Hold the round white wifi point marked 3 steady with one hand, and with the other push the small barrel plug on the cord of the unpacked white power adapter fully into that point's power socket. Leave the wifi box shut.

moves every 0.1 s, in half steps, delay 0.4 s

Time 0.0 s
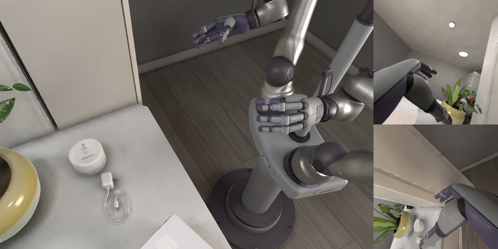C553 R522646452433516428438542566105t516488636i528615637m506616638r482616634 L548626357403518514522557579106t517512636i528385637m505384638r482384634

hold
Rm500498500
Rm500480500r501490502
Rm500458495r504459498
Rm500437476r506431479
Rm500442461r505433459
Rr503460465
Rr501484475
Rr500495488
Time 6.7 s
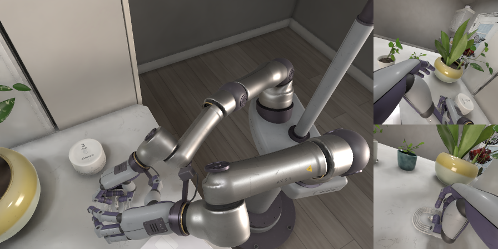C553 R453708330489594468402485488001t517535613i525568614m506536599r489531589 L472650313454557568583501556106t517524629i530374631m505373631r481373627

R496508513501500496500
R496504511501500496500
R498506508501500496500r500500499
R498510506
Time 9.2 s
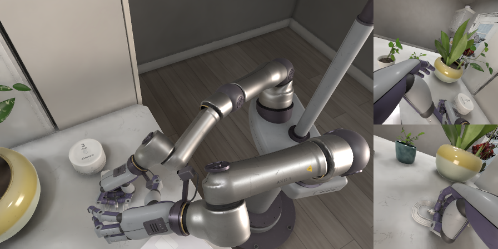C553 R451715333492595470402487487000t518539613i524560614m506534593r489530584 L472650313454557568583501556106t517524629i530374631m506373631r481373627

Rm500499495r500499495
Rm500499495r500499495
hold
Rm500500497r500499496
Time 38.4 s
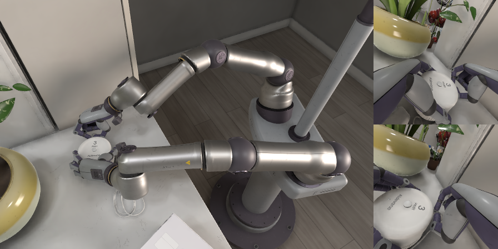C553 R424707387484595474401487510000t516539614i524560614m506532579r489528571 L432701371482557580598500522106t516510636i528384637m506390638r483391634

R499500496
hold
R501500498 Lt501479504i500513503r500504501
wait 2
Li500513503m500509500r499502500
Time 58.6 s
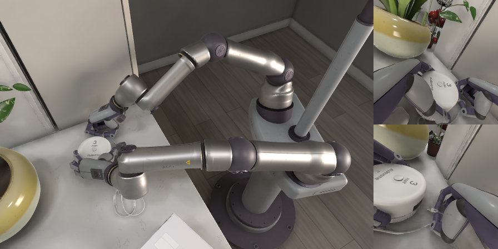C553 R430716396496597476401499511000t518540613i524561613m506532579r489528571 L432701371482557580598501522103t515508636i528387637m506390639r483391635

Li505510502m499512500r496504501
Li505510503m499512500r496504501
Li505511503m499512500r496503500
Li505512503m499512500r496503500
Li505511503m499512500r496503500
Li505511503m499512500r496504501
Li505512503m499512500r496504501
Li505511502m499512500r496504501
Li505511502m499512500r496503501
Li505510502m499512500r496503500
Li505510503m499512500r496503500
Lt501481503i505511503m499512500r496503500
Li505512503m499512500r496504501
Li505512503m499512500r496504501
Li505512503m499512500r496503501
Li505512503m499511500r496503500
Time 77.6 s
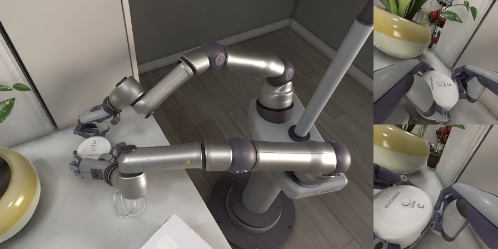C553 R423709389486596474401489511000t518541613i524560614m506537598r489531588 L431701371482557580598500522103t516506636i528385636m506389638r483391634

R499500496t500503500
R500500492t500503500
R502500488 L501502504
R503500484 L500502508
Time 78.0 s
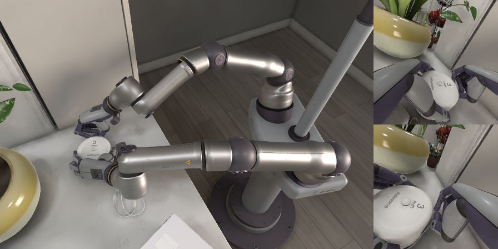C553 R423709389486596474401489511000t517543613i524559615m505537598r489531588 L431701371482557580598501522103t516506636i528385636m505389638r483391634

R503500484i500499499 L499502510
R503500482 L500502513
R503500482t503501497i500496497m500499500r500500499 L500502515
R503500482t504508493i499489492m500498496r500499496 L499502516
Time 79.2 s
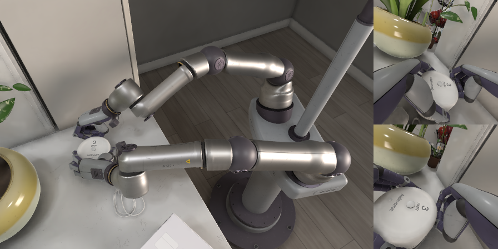C553 R423709386487596474401489512000t513547610i524557612m506535592r489529582 L431700371481557580597500523103t514506636i528386636m506389638r483391634

R509502486m500499495r500500496 L500506521
R507500492m500499495r500500496 L500506515
R505500497i499485488m500499495 L500506508
R504500501 L501504504
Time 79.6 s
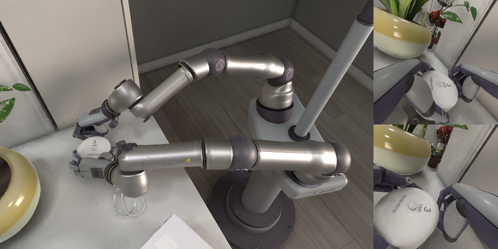C553 R423709385487595473401490513000t512548610i524558612m505534587r489528575 L431700371481557580597500523103t513507636i528386636m505389638r483391634

R504500501 L499502504t503463502i499521504m500513500r500505501
R502500501t506513491
hold
hold
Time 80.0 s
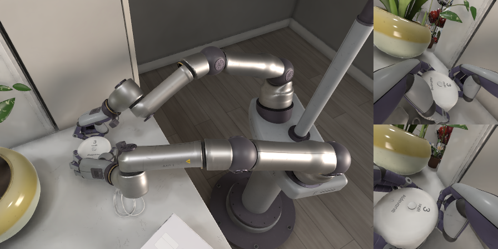C553 R423709386487595473401490512000t513548610i524558613m506533581r489528570 L432701371481557580597500522103t514507636i528386636m505389638r483391634

Rt506511493i499487490m500500501r500500502 L498502499
Rt505502498i500496495m500501508r500501508 L499502497
Rt503491501i501507500m500504512r500500513
Rt503489503i501510502m500504516r500501513 Lt501463502i499521504
R499500504t503488504i501510502m500503512r500503510
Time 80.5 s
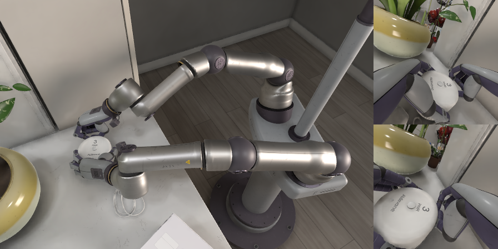C553 R423709386487596474401489512000t514548610i524557613m505532579r489528570 L432701372482557580598500521103t514506636i528386636m505389638r483391634

R499498510t503489505r500503506
R498498518t502493501i500502500 L499502502
R498496527t500500499i500499500m500500501
R498496527
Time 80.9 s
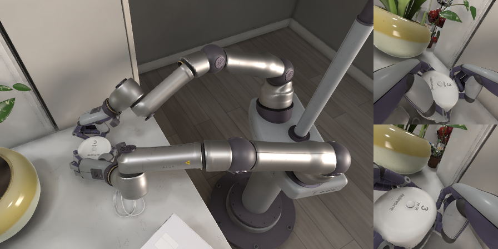C553 R423709387487596474401489511000t515539611i524565613m506536594r489528584 L432701371482557580598500521103t514506636i528385636m505389638r483391634

R497496524t499503499 L499502502
R498498520
R497498516
R500500508
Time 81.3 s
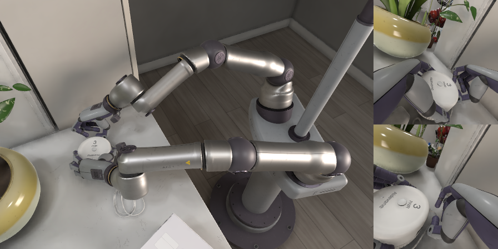C553 R423708391486596474401489511004t518532614i525568614m506536598r489531588 L432701371482557580598500522103t514506636i528385636m505389638r483391634

R499498504 Lt500463502i499522504
R499498502
hold
hold
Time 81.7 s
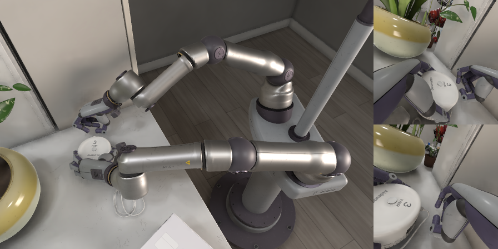C553 R423708395486596474401489511001t517534613i525568614m506536598r489531588 L432701371482557580598500522103t514506636i528385636m506389638r483391634

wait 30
Lt503462502i499522504r500504500
hold
hold
hold
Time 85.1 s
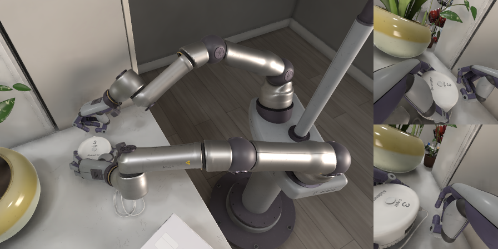C553 R423707395486596474401489511001t517534613i525568614m505536598r489531588 L432701371482557580598500522103t513507636i528386636m506389638r483391634

Li499522504r501505501
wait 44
R504490499 Lt502472503i499517504m500510501r500503500
R508480500 Lt500491502i500505502m500503501r500501500
R513470500 Lt500501500i500499500m500499500r500499500
R513470500 Lt500501500i500499499m500499500r500499500
R515464498 Lt500500501i500498498m500498499r500498500
R517462499 Lt500500501i500499499m500498500r500497500
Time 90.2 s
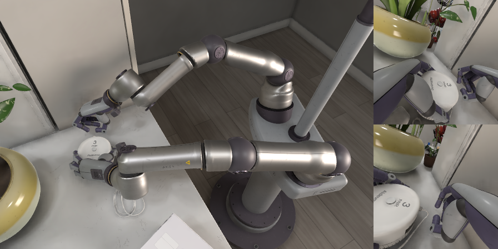C553 R423707395487596474401489511001t517534613i525568614m506536598r489531588 L432701371482557580598500522103t513507636i528385636m506389638r483391634

R517460499 Lt501504499i501494496m500494498r499493499
R515464500 L499498497t502512494i502485490m500488494r499487495
R515466500 L502490488t502514491i502482487m500487493r499489494
R513466500 L506480475t501514491i501490493m500492495r499491495
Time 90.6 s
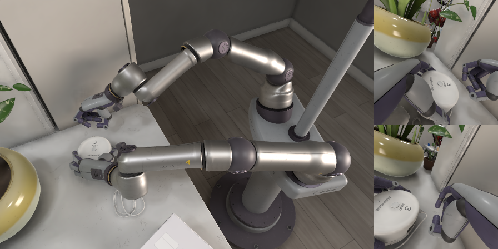C553 R426700395486596474401489511001t517534613i525568614m506536598r489531588 L432701371482557580598500522106t513511635i529383635m506387638r483389634

R513472500 L509468459500498500500t499504497i500499500
R511474499 L514462448500496500500t501498501i499504504
R511476499 L523456446500490500500t502496502i499505504r500499499
R509480499 L528454450500486500500t502497501i499505503
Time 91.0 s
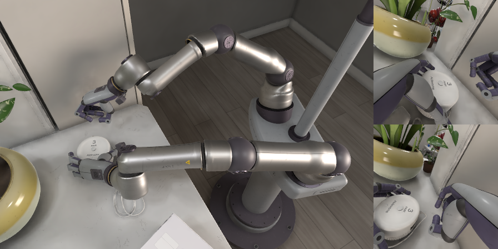C553 R429691395486596474401489511001t517534613i525568614m506536598r489531588 L432700370482557580598500522106t515524630i530369626m506375633r482377630

R508482500 L528456458500484500500i499504503
R506486500 L524464463500486500500
L520472471498488499500i500502502
L515480478498490499500
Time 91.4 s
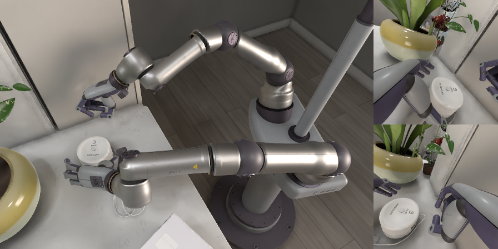C553 R432686395486596474401489511001t517534613i525568614m505536598r489531588 L435692360479557579597500526106t515526628i530369627m506373631r481373627

L509486490
hold
hold
hold
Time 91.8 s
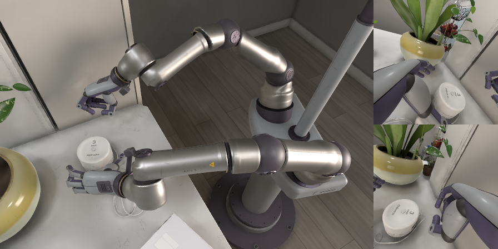C553 R433683395486596474401489511001t517534613i525568614m506536598r489531588 L440684352470557576593500536106t516524629i530373630m506373631r481373627

hold
hold
hold
hold
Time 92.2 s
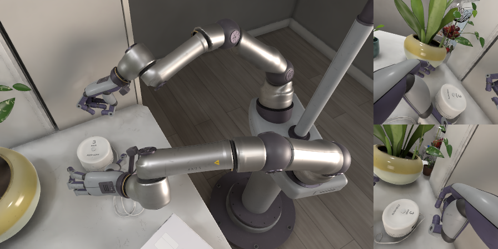C553 R433683395486596474401489511001t517534613i525568614m505536598r489531588 L442682350469558576592500538106t516524629i530374630m505373631r481373627

hold
hold
hold
hold
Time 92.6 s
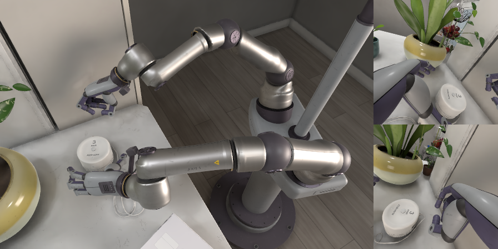C553 R433683395486596474401489511001t517534613i525568614m505536598r489531588 L442683350469558576592500538106t516524629i530374630m506373631r481373627

hold
hold
hold
hold
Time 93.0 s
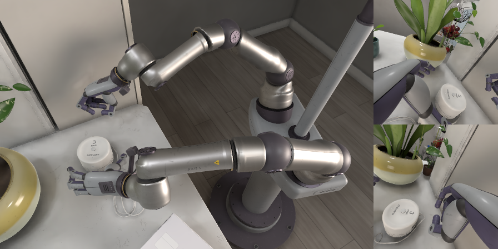C553 R433683395486596474401489511001t517534613i525568614m506536598r489531588 L442683350469558576592500538106t516524629i530374630m506373631r481373627

done
